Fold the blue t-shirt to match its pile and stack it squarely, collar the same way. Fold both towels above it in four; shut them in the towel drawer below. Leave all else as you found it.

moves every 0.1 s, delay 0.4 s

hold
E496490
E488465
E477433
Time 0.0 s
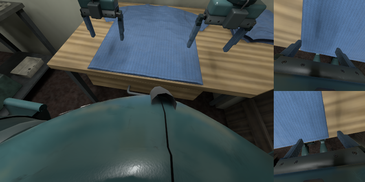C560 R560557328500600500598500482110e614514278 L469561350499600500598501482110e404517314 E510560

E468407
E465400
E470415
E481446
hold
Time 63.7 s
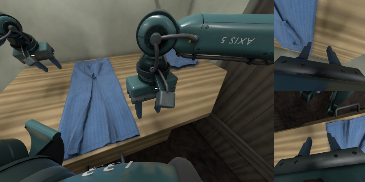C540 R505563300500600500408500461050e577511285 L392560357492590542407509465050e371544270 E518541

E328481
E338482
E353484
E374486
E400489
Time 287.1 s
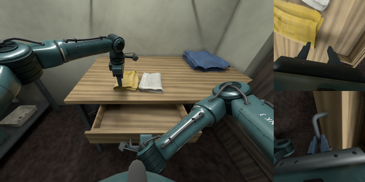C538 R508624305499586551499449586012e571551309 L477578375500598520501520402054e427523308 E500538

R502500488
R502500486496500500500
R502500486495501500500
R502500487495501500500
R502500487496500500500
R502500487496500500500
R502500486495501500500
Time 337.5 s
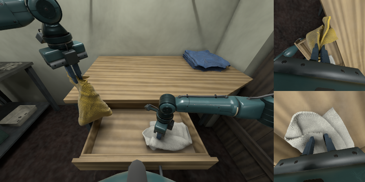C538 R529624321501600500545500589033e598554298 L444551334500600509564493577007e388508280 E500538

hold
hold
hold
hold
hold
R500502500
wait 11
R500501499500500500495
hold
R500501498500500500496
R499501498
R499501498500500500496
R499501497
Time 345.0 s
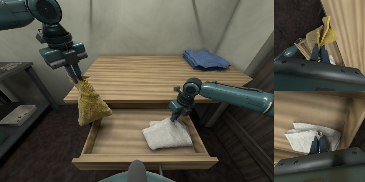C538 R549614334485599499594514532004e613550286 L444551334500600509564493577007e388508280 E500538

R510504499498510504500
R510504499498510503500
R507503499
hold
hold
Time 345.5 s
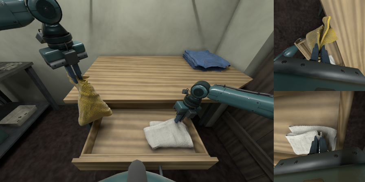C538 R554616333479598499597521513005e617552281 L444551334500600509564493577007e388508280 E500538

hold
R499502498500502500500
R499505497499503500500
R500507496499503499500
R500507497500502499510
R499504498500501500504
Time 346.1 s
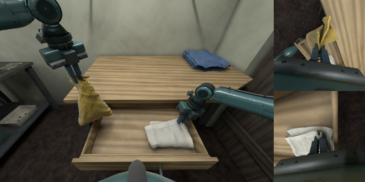C538 R557617333476597500597524505005e619552278 L444551334500600509564493577007e388508280 E500538

R498501499500501500504
R497499500
R497499500500500500511
R497499500
hold
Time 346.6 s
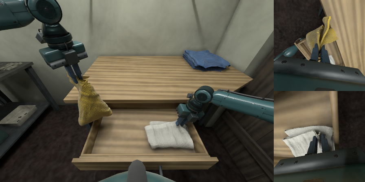C538 R556620332477597500597523501014e619553278 L444551334500600509564493577007e388508280 E500538

R498499500
R499500500
R500500500
hold
hold
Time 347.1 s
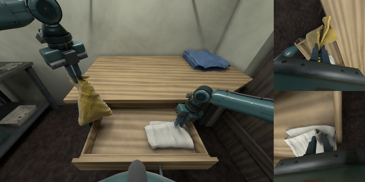C538 R555620331477597500597523500020e618553278 L444551334500600509564493577007e388508280 E500538

hold
R501493500500500498500
R503486500500500497500e500491502
R503482500500499497500e501488502
R503483499500500497503e501491501
R503483499500500496500
R503481499500499496500 L500499500
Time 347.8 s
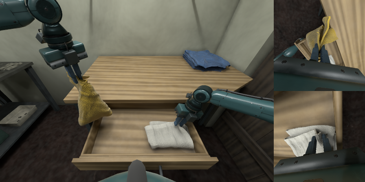C538 R555619331478598500598522500020e618553279 L444551334500600509564493577007e388508280 E500538

R502480496500496496500
R502478492501494496503
R502477490501493495500
R502477489501492495503
R501477489501492495500
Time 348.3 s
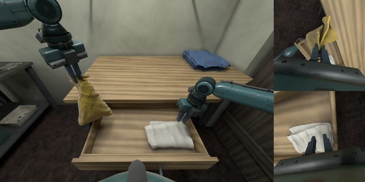C538 R557609331484599500599516501023e619548280 L444551334500600509564493577007e388508280 E500538

R501478490501492495500
R501486494500495497500
R500495498
hold
hold
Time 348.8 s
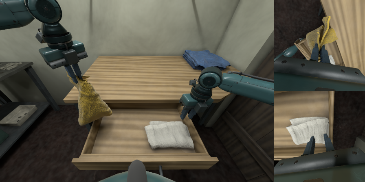C538 R557597326492600500599507514029e619543279 L444551334500600509564493577007e388508280 E500538

L511501498
L522503495499500500500
L528504494499499500500
L527504494
L526504494
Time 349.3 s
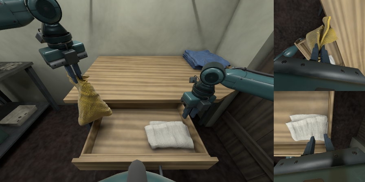C538 R558593325495600500598505518029e619542279 L444551334500600509564493577007e388508280 E500538

L526504494499499499500
L527504495e516492509
L527504495
L527506494500499500500
L527508494499499500500
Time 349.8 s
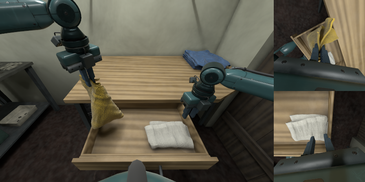C538 R558594325495600500598505518029e619542279 L458553331499600508562494578007e394506285 E500538

L527509495499499500500
L528509495499499500500
L527509495499499499500
L527509495499499499500
L527509495499498500500
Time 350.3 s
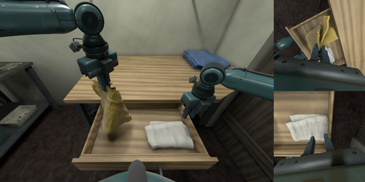C538 R558594325495600500598505518029e619542279 L472557328500600506561495579007e404503291 E500538

L528509495499498500500e524497509
L528509494e524498508
L526509495499499500500e523500507
L521509496
L516508498498499500500
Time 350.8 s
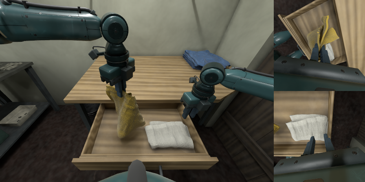C538 R558594325495600500598505518029e619542279 L487562325500600505558496581007e415503297 E500538

L512507498
L512507498
L513507498499499500500
L512506498
L507504499
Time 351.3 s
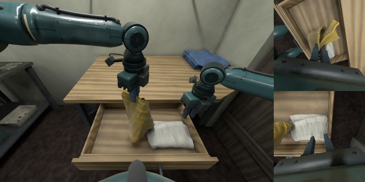C538 R558594325495600500598505518029e619542279 L498566323500600502557498582007e426503301 E500538

L503501499499500499500
L500500500
hold
hold
L503502499
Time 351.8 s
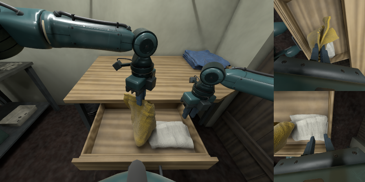C538 R557594325495600500598505518029e619542279 L503569322500600501556499583007e431505302 E500538

L508505499499499501500
L509507499
L505508498
L501508499500501500500
L500508499
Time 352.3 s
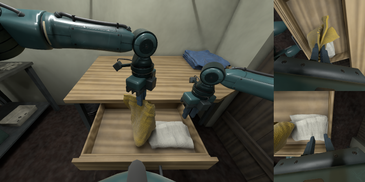C538 R558594325495600500598505518029e619542279 L504570322501600500556499583007e431505303 E500538

L501508499
L501508499
L501508499500501500500
L501508499
L497508499500502500500
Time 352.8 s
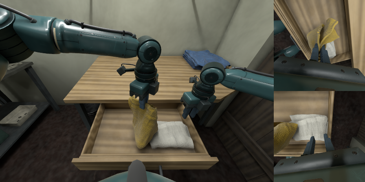C538 R558594325495600500598505518029e619542279 L506574321500600500556500583007e434507304 E500538

L492507499499503499500e491501500
L489506499499504498500
L488506499500505498500
L488507499500505498500
L488506499500505498500
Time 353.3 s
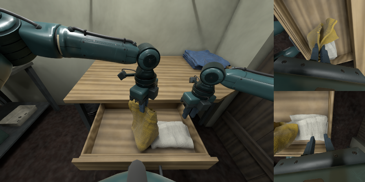C538 R557594325495600500598505518029e619542279 L505579321500600500558500581007e434509305 E500538

L488506499500505499500
L488506499500505499500
L488507499500506498500
L487508498500507498500
L486508499501508498500
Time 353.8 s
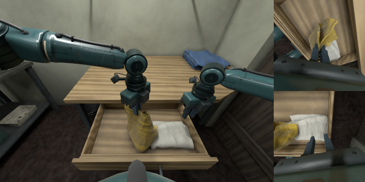C538 R558594325495600500598505518029e619542279 L499582320504600500565498576007e426511304 E500538

L486508499501508498500
L486508499500508497500
L486508499500508497500
L486508498501508498500
L486508498501508498500e485504494
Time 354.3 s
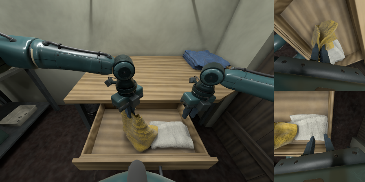C538 R558594325495600500598505518029e619542279 L492586320507600500573494568007e418514303 E500538

L490506499500506498500
L495503500
hold
hold
hold
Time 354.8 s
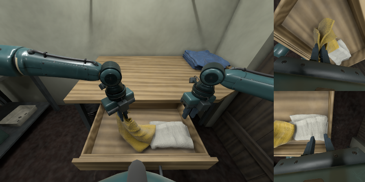C538 R558594325495600500598505518029e619542279 L485590319512599500581490557007e409518301 E500538

hold
hold
hold
hold
L493505499501505499500
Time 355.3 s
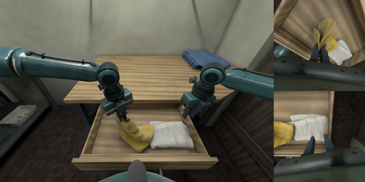C538 R558594325495600500598505518029e619542279 L485591319512599499582490556007e407518300 E500538

L487510499502509498500
L484514499502510497500
L484514499502511497500
L484513499502511497500
L484513499502511497500
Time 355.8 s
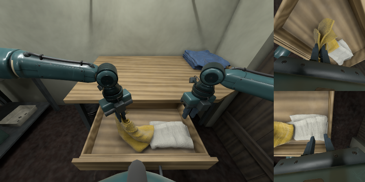C538 R557594325495600500598505518029e619542279 L483592319513599500584489553007e406519300 E500538

L484513499502510497500
L484513499502510498500
L486513498502509498500
L488512499502509498500
L489512499502508498500
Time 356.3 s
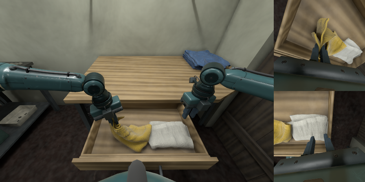C538 R558594325495600500598505518029e619542279 L475599319519598501592482535007e396525295 E500538

L489512500502508497500
L489511500502507497500e490505491
L489511499502507498500
L489511499502508498500
L490512499501508498500
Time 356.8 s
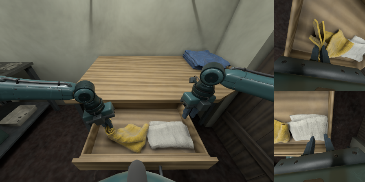C538 R558594325495600500598505518029e619542279 L468606318523597501595477520007e389530290 E500538

L493507500
hold
hold
hold
hold
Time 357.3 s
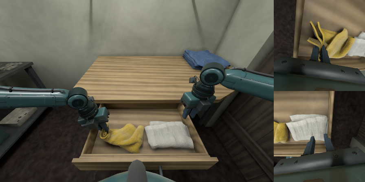C538 R558594325495600500598505518029e619542279 L462612318527596500596473507007e384534286 E500538

L498505499501502499500
L495510497501504498500
L493513496501504498500
L494512496501504499500
L496510497
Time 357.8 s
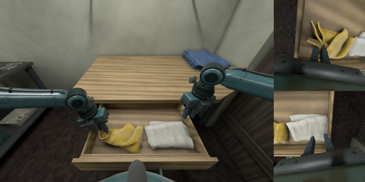C538 R558594325495600500598505518029e619542279 L462612318527596501596473506007e384534285 E500538

L499508498
L501507498
L501506498500500501500
L500506498
L501506499500500501505
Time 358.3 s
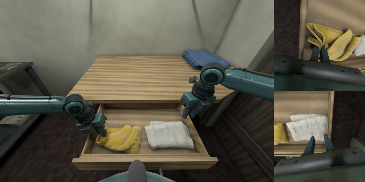C538 R558594325495600500598505518029e619542279 L459618316529596500596471500007e382537283 E500538

L502504499
L503501500500501500504
L503499500
L503499500500500500508
L503499500
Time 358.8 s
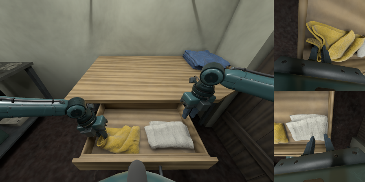C538 R558594325495600500598505518029e619542279 L460621316528596500596472501013e382539284 E500538

L503499500
hold
hold
hold
L499492501500500502500
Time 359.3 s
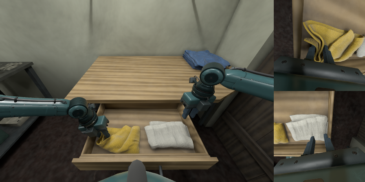C538 R558594325495600500598505518029e619542279 L461621315528596500596472500025e383539285 E500538

L498483501500500504500e501487501
L498479500500500505500e503484502
L498480500500500505500
L497480501500500505500
L498479501500500505504
L503480503500501506500
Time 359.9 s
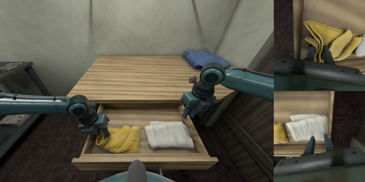C538 R558594325495600500598505518029e619542279 L461617316526597500597474500025e384536286 E500538

L508480506500503506503
L511480507500504505500
L511480507500504505503
L510481508501504505500
L509482507501504505500
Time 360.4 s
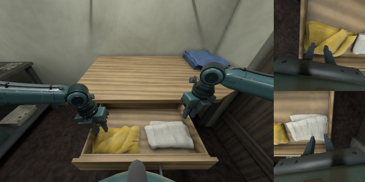C538 R558594325495600500598505518029e619542279 L461606316516599500599484500029e386530287 E500538

L506488504
hold
L500500501500500501500
hold
hold
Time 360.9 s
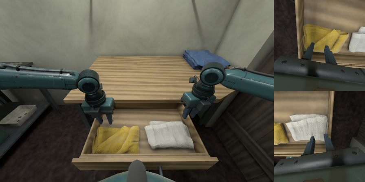C538 R558594325495600500598505518029e619542279 L466596320506600500600494493033e394523293 E500538

L505509501500507500500e507500505
L510517503500515501500
L513520504500518501500
L513520505500518501500
L513520504500518501500
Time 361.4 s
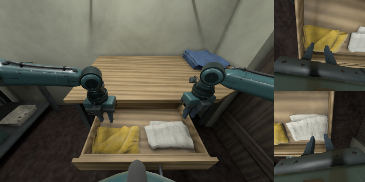C538 R557594325495600500598505518029e619542279 L466595320505600501600495492033e396522294 E500538

L513520505501518501500
L513519504501518501500
L513520504500518501500
L513520504500518501500
L512518505500517501500
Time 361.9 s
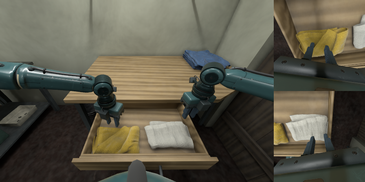C538 R558594325495600500598505518029e619542279 L473605322503600499593497463033e403527300 E500538

L508511503501510501500
hold
hold
L500500500500500499500
L500500500
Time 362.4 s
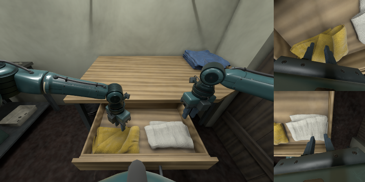C538 R558594325495600500598505518029e619542279 L479615325500600499576499435033e412533305 E500538

hold
hold
L499503499e503499501
L498508499
L498510498
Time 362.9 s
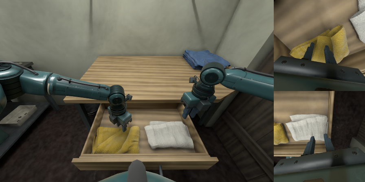C538 R558594325495600500598505518029e619542279 L480616325501600500574500433033e413534306 E500538

L498510498500500501500
L499510498
L499509498
L499506499
hold
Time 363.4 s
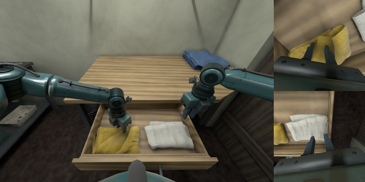C538 R558594325495600500598505518029e619542279 L479619324500600500574500433033e413535306 E500538

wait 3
L500501500
hold
L500502500
hold
L499502500
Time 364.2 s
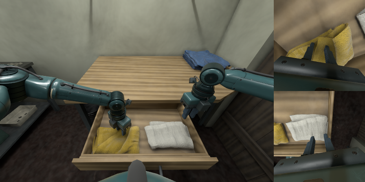C538 R558594325495600500598505518029e619542279 L479622324500600500574500433033e413536306 E500538

hold
L500502499
hold
L500501500
hold
